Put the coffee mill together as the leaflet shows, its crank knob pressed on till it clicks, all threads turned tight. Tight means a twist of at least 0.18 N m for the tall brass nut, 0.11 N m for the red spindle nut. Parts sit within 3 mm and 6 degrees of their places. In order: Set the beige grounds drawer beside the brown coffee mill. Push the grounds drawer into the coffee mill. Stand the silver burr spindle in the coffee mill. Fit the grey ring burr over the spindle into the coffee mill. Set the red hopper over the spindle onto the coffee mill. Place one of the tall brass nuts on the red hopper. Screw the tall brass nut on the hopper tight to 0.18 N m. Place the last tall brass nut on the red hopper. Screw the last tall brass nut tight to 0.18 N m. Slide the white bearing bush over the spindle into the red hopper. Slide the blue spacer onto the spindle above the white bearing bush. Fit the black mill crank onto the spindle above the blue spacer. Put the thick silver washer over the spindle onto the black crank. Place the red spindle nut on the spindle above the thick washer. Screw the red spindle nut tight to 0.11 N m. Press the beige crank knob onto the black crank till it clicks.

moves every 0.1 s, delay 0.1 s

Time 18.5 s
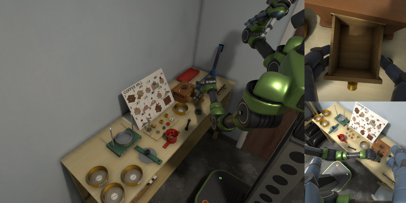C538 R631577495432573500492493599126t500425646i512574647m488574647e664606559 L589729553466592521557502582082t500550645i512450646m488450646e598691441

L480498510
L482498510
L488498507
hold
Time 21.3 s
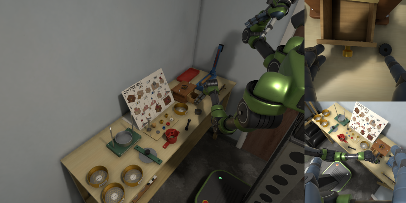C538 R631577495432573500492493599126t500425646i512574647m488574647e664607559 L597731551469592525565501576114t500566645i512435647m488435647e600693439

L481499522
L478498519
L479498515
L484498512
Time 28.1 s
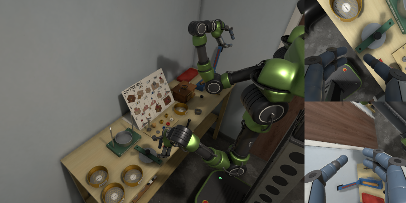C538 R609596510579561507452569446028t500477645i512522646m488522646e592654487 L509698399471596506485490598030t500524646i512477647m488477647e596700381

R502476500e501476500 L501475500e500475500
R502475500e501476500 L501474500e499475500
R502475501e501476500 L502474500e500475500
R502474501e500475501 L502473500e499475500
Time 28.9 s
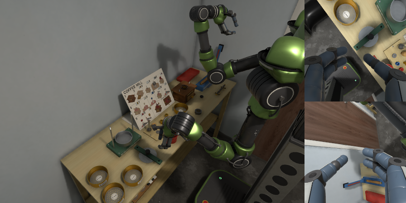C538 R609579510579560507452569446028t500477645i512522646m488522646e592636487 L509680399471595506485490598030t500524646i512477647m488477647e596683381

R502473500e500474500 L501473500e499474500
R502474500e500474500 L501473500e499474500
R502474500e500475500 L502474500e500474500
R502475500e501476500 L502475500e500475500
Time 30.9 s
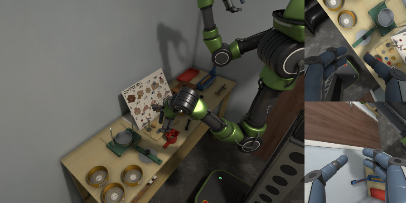C538 R609551510579561507452569446028t500477645i512522646m488522646e593607486 L509652399471595506485490598030t500524646i512477647m488477647e598652381

B509525500
B514537500
B517546500
B518551500
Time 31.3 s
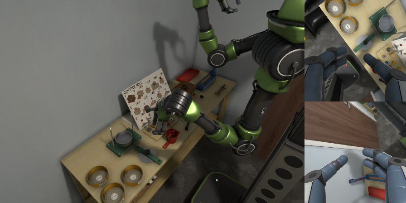C538 R600552505579561507452569445028t500477645i512522646m488522646e584607481 L499652394470595505485490598030t500524646i512477647m488477647e589652376

B519552500
B518549500
B515543500
B512533500
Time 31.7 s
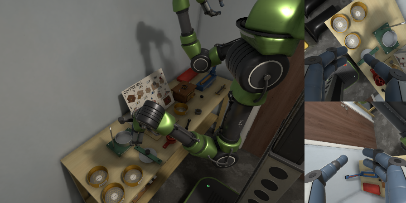C538 R576551491580560507452569446028t500477645i512522646m488522646e563607470 L476653381471596506485489598030t500524646i512477647m488477647e568652364

B508521500
B503509500
hold
hold
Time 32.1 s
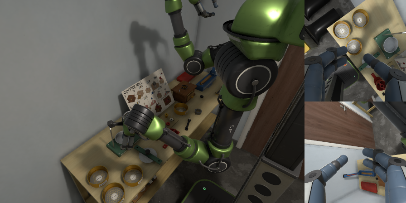C538 R570551487579560507452569446028t500477645i512522646m488522646e554607465 L470653377471596506485489598030t500524646i512477647m488477647e559652359

hold
hold
hold
hold
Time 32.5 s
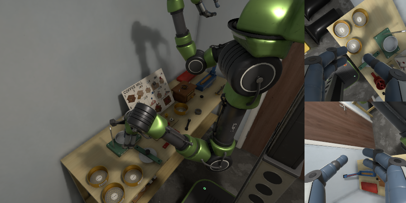C538 R571551488579561507452569446028t500477645i512522646m488522646e554607464 L471652377471595506485490598030t500524646i512477647m488477647e559652359

hold
R504499501
hold
hold
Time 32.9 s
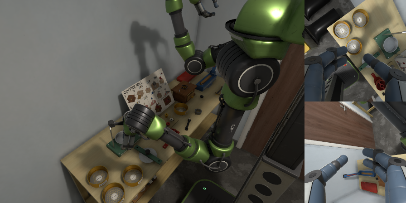C538 R570551488579560507452569446028t500477645i512522646m488522646e554607464 L470652377471596506485490598030t500524646i512477647m488477647e559652359

hold
hold
R498509504500495500500
R496520510500489499500
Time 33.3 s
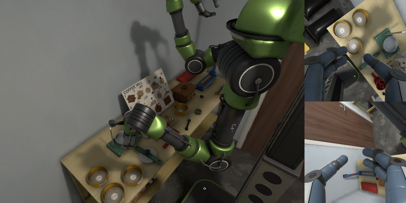C538 R570551488579561507452569446028t500477645i512522646m488522646e554607464 L471652377471595506485490598030t500524646i512477647m488477647e559652359

R493531516499483499500
R491538519499480499500
R490544521500478499500
R489548521500477499500
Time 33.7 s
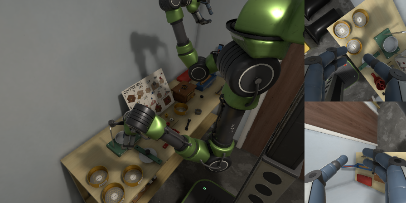C538 R567563494577559522465569437028t500477645i512522646m488522646e558615461 L470652377471595506485490598030t500524646i512477647m488477647e559652359

R488551520500476500500
R487553519500476500500
R487556518500477501500
R487557517501477501500
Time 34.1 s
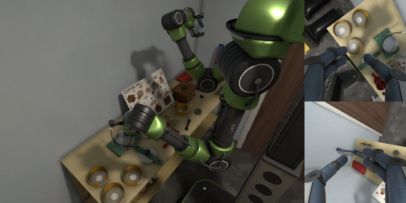C538 R562581502568559543486569429028t500477645i512522646m488522646e570628456 L470652377471596506485490598030t500524646i512477647m488477647e559652359

R487559515501477501500
R486561512501476501500
R486563509500476501500
R486564507500477501500
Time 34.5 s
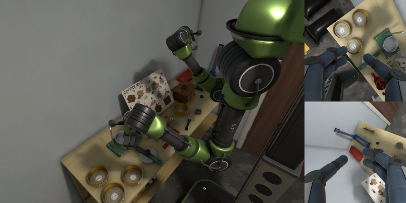C538 R556602508553558562506570429028t500477645i512522646m488522646e587640451 L471652377471596506485490598030t500524646i512477647m488477647e559652359

R488565507500477501500
R488565506501477501500
R490566505501477501500
R490566505501477500500
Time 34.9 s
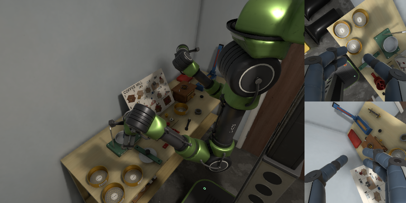C538 R551626510534558574525571434028t500477645i512522646m488522646e607649447 L471652377471595506485490598030t500524646i512477647m488477647e559652359

R492565505500477500500
R494564504500476500500
R496561504501476501500
R497558504501476501500
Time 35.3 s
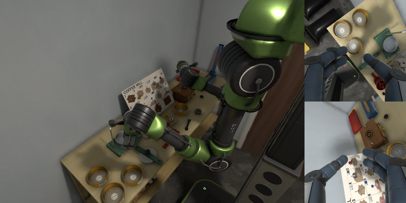C538 R547649512512557581543571444028t500477645i512522646m488522646e627652444 L471652377471595506485490598030t500524646i512477647m488477647e559652359

R497553504501477500500
R497548503501477500500
R497543500501476499500
R496539498500476499500
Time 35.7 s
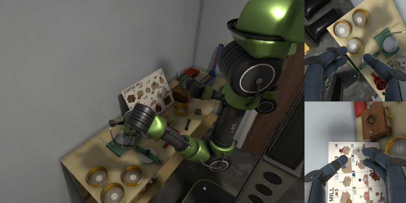C538 R545668514489556582557571459028t500477645i512522646m488522646e643651440 L471652377471595506485490598030t500524646i512477647m488477647e559652359

R496533495499476498500
R495529493499477497500
R493525491499477497500
R492522490499477497500
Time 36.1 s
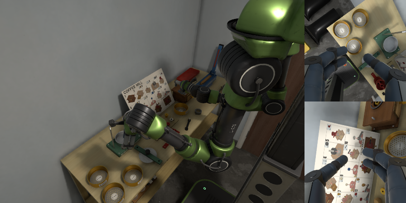C538 R542680512468558575568569476028t500477645i512522646m488522646e652650436 L471652377471595506485490598030t500524646i512477647m488477647e559652359

R492518489498478496500
R491514489498479495500
R489511488498480494500
R488511487498480493500
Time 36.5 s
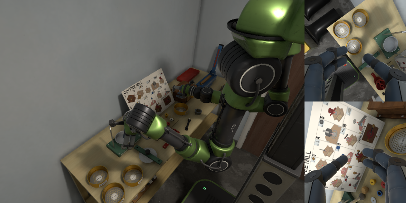C538 R538686508452561563576565494028t500477645i512522646m488522646e653649432 L471652377471595506485490598030t500524646i512477647m488477647e559652359

R487510487497480491500
R486510488497480489500
R484509488497480488500
R481508488496481487500
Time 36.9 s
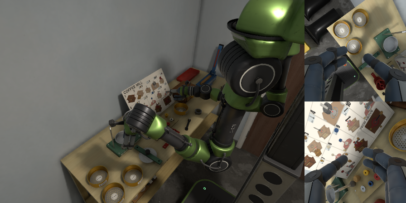C538 R533690503446569549582556511028t500477645i512522646m488522646e650650431 L471652377471595506485490598030t500524646i512477647m488477647e559652359

R478506488496481486500
R475506488496482485500
R472507486496483484500
R469508484495484483500
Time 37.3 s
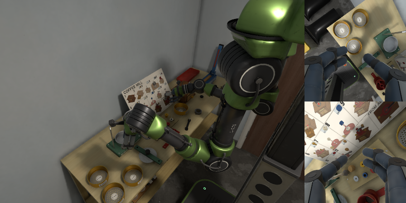C538 R525693499449580533586543528028t500477645i512522646m488522646e641652437 L471652377471595506485490598030t500524646i512477647m488477647e559652359

R467508481495484483500
R466509479494485483500
R466509476495485483500
R466508473495485483500
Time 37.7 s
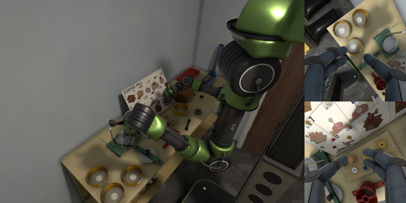C538 R513697492462591519586527543028t500477645i512522646m488522646e627652446 L471652377471595506485490598030t500524646i512477647m488477647e559652359

R468507470495485483500
R470505468494485483500
R473502467494485483500
R475499466495485483500
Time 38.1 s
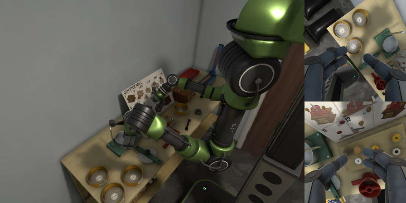C538 R502700481480598508581512557028t500477645i512522646m488522646e609649453 L471652377471595506485490598030t500524646i512477647m488477647e559652359

R480497468496486485500
R484496472496488487500
R490497480497492491500
hold
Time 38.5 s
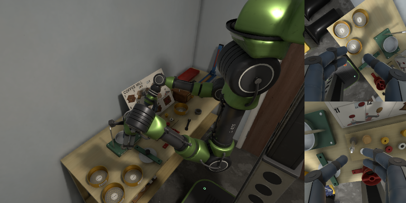C538 R494700470497600501572501569028t500477645i512522646m488522646e593643456 L470652377471595506485490598030t500524646i512477647m488477647e559652359

hold
hold
hold
hold
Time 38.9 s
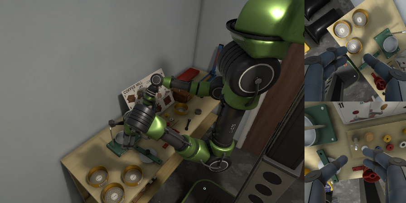C538 R494700469500600500571500571028t500477645i512522646m488522646e589641456 L471652377471595506485490598030t500524646i512477647m488477647e559652359

hold
R500499500
hold
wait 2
R502509501
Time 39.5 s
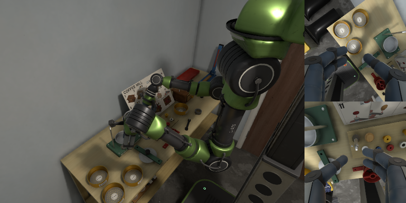C538 R493700469500600500571500571028t500477645i512522646m488522646e589641456 L470652377471595506485490598030t500524646i512477647m488477647e559652359

R503520502
R503530502
R503533501500500500500
R502531500
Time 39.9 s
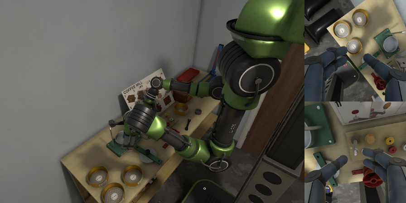C538 R494707469500600500571500571028t500477645i512522646m488522646e588641456 L471652377471595506485490598030t500524646i512477647m488477647e559652359

R502525500
R502515500
hold
hold
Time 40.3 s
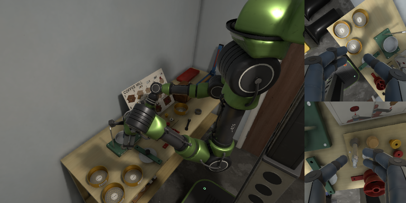C538 R494716469500600500571500571028t500477645i512522646m488522646e587640457 L470652377471595506485490598030t500524646i512477647m488477647e559652359

hold
Rt500504500i500496500m500496500
Ri500495500m500495500
Rt500504500i500495500m500495500
Rt500504500i500495500m500495500
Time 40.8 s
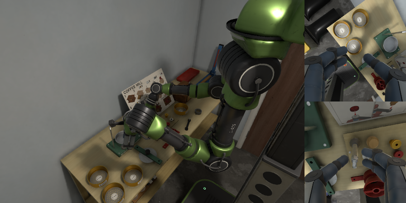C538 R494716469500600500571500571022t500480645i512519647m488519647e587640457 L471652377471595506485490598030t500524646i512477647m488477647e559652359

Rt500504500i500495500m500495500
Rt500504500i500495500m500495500
Rt500504500i500495500m500495500
Rt500504500i500495500m500495500
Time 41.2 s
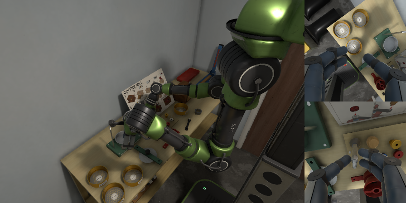C538 R494716469500600500571500571012t500484645i512514647m488514647e587640457 L470652377471595506485490598030t500524646i512477647m488477647e559652359

Rt500504500i500495500m500495500
Rt500502500i500500499m500495500
Rt500499500i500500499m500495500
Rt500503499i500496499m500499499
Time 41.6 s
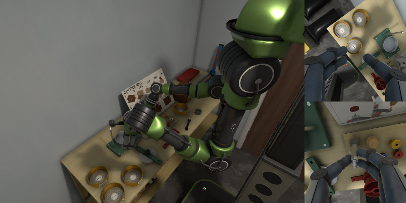C538 R494716469500600500571500571005t500487646i512511647m488508647e587640457 L471652377471595506485490598030t500524646i512477647m488477647e559652359

Rt500507497i500492498m500497498
Rt500511496i500489497m500495497
R501498500t500510495i500490496
R501490500i500489496m500496498
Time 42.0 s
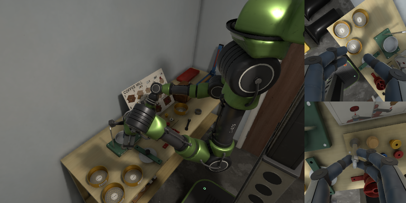C538 R494716469500600500571500571001t500489645i512511647m488504645e587640457 L470652377471595506485490598030t500524646i512477647m488477647e559652359

R502480500t500509496
R505468504501500502500t500508497i500488495
R510462511502500503500
R520464526504501507500
